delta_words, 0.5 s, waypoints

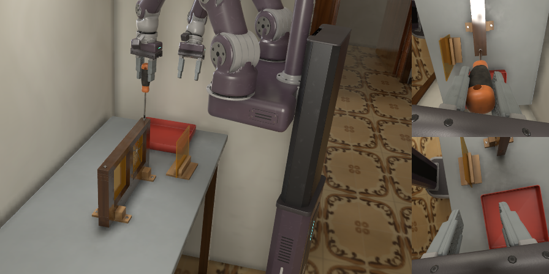R -20 616 1775, -9 90 -42, -98 0 21, 54. L -160 557 1574, -1 100 0, -90 0 44, 33. Base. Camera 928, 3 44 90, 100 -8 0

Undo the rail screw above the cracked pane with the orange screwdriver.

R right 0 L right 1 down 2 away 2 tipaway 1 ccw 69 close 33 B500500500
